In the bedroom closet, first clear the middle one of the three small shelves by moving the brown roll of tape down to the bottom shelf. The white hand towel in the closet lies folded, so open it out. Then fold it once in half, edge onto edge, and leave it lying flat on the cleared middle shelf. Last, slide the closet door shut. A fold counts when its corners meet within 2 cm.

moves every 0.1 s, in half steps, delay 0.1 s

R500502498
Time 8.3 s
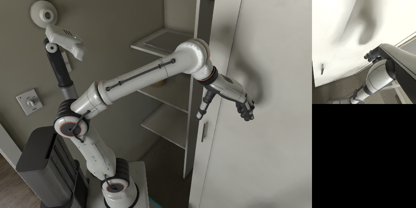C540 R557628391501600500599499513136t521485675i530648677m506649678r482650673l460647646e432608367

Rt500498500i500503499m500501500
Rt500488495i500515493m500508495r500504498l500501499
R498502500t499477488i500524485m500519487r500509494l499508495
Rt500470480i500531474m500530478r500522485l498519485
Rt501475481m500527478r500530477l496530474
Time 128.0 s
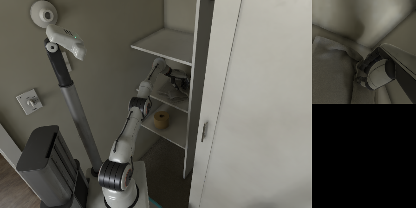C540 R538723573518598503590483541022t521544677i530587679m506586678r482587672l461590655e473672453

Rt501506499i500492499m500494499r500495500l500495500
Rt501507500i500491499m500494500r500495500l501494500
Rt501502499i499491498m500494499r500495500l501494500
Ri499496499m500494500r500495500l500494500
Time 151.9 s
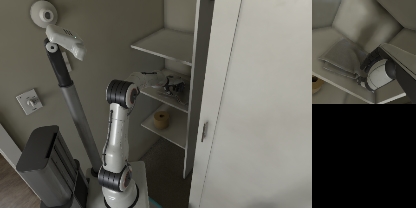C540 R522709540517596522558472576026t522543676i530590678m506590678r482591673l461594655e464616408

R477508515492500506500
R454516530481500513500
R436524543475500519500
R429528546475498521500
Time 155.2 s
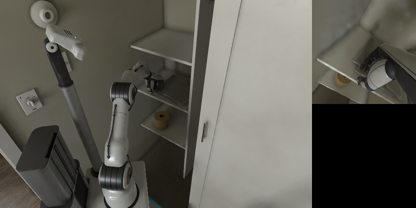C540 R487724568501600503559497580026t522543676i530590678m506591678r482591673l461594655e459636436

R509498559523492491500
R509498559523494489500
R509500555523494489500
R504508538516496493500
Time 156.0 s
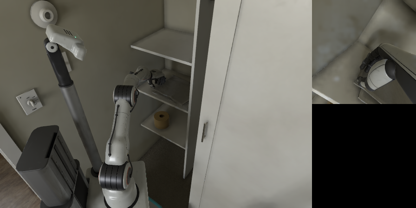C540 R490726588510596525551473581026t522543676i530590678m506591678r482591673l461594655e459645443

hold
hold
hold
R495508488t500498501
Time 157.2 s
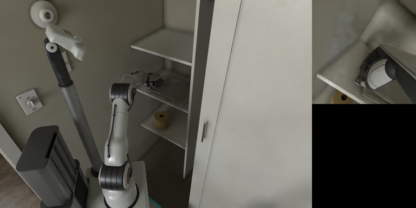C540 R485726582510596527551472581025t521544677i530590678m506590678r482591673l461594655e457639439

Rt500493501
R498504496
R500488494
R509472490498502502500t501494501
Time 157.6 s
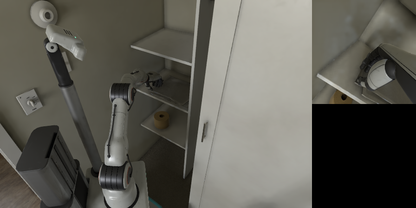C540 R485726582510596526551472581027t521542677i530590678m506590678r482591673l461594655e457639439

R533468476492506504500
R558476459486508505500t500503499
R575484450482510507500t500505499
R577490448479512509500
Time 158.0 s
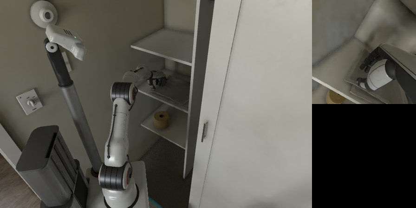C540 R494720575509598519556480580030t522539677i530590678m506590678r482591673l461594655e459636436

R577494448481512509500
R575498452486510505500
R562508459490506503500
R546514470
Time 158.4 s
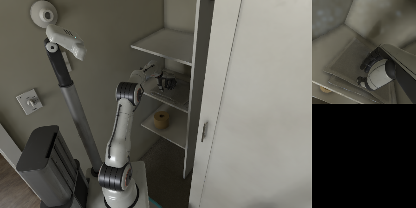C540 R510720564504600506563493577027t522542677i530590678m506590678r482591673l461594655e466635434

R523512485
R506504494500500498500
hold
hold
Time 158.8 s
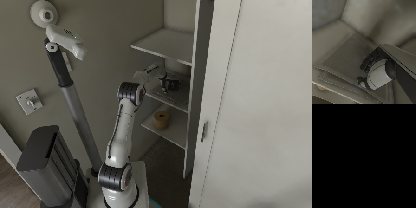C540 R515721562504600505563494577027t522542677i530590678m506590678r482591673l461594655e468635433

hold
R500516500
R502530500
R502534500
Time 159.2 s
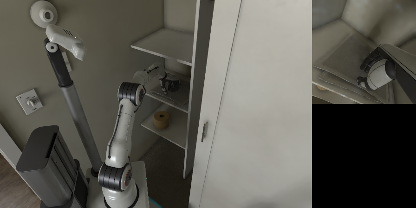C540 R515722562504600505563494577027t522542677i530590678m506590678r482591673l461594655e468635433

R500522498
R498512498
R498506498t499500500
hold
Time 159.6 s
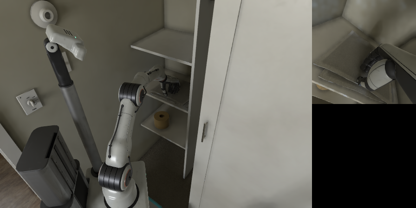C540 R515727562504600505563494577026t522543676i530590678m506590678r482591673l461594655e469637434

Ri500499500
Rt500502500i500498500m500497500r500497500l500497500
R500506498t500504500i500496500m500495500r500495500l500495500
R502506500i500496500m500495500r500495500l500495500
Rt500505500i500495500m500495500r500495500l500495500
R502506500t500504500i500495500m500495500r500495500l500495500
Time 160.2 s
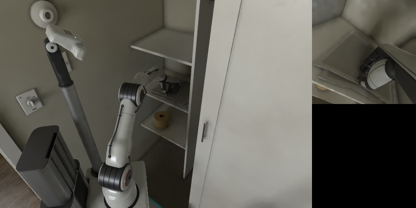C540 R515727562504600505563494577020t521545677i530587678m506586678r482587673l461589655e469637435

R502506500t500504500i500495500m500495500r500495500l500495500
R502506500t500505500i500495500m500494500r500495500l500495500
R502506500t500505500i500494500m500494500r500495500l500495500
R502506500t500505500i500494500m500494500r500495500l500495500
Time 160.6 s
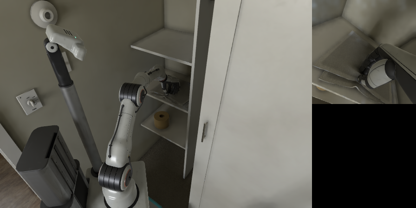C540 R516727563504600505563494577011t521549677i530582678m506580678r482581673l460583655e469638435

R502506500t500506500i500494500m500494500r500495500l501494500
Rt500506499i500493499m500493499r500495500l501494500
Rt500503499i500493499m500493499r500494500l500495500
Rt501507498i499496498m500497498l500497500
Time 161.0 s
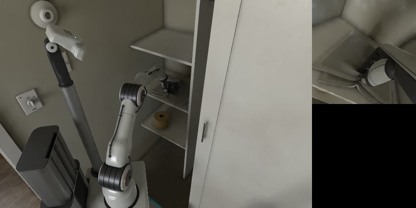C540 R516727564504600505563494577002t521552678i530576679m506575679r482574673l461576655e469638435

Rt501515496i499493497m500496497
Rt502522493i499490496m501494496
Rt503523493i499488496
R500506498
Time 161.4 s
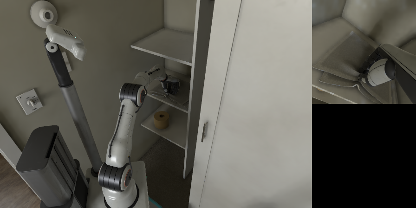C540 R516727563504600505563494577000t521554677i530575678m506573678r482570673l461573655e469638435

hold
Rt502522492
Rm500493497
R500496496
R500486494
R500480494
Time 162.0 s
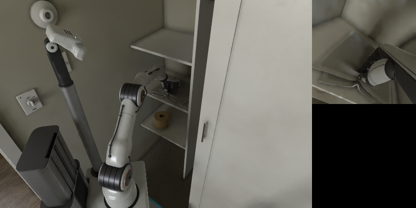C540 R517726563504600505563494577000t521554677i530575679m505573678r482570673l461573655e469638435

R500478494
R500486496
hold
hold
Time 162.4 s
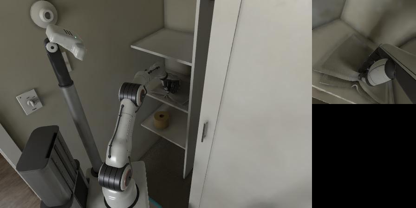C540 R517723563504600505563494577000t521555677i530575679m505573678r482570673l461573655e469636434

hold
R503498490
R505496484
R507496480
R507498482
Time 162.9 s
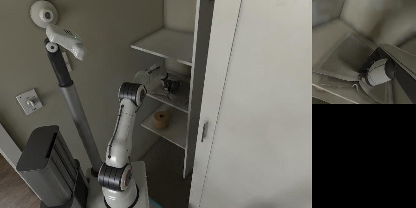C540 R517722561504600505563494577000t521555677i530575679m505573678r482570673l461573655e469635433

R505498488
hold
hold
hold
R496510506
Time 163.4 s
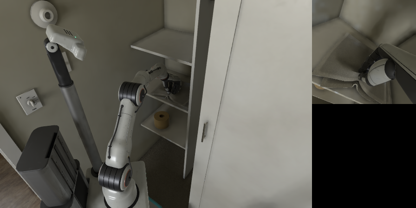C540 R518722559504600505563494577000t521555677i530575679m505573678r482570673l461573655e470634431

R491520516
R489524519
R491518520
R493514520
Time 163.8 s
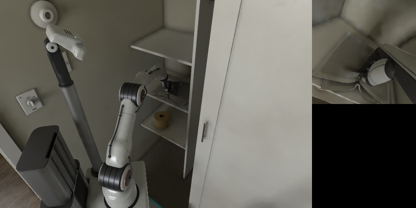C540 R517725562504600505563494577000t521555677i530575679m505573678r482570673l461573655e470637434

R495512518
R497510510
R498506502
hold
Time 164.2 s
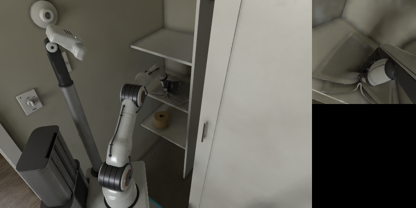C540 R516727566504600505563494577000t521555677i530575679m505573678r482570673l461573655e470640437

hold
R496506496
R496506494t502513495i499495497m501500498r500505500l499505500
R494506492t501498498i500510500m500510499r500514501l499513501
R495506490t501488500i500516501m500518501r500522502l500515500
